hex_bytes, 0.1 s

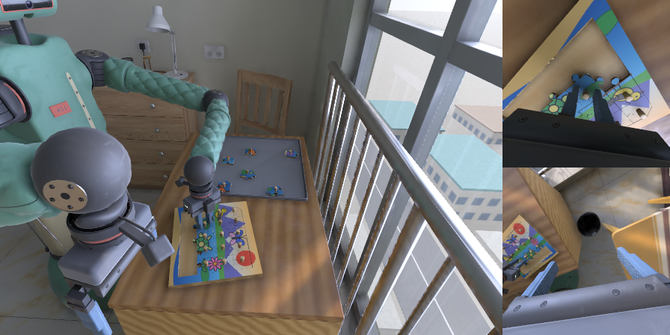R -168 377 237, 0 100 0, -26 0 -96, 110. L -141 672 658, 0 100 0, 70 0 71, 26. Base. Camera 702, 1 56 83, 100 -2 0

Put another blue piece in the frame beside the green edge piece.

80080080080080080000081381F781800800800C2D800800800
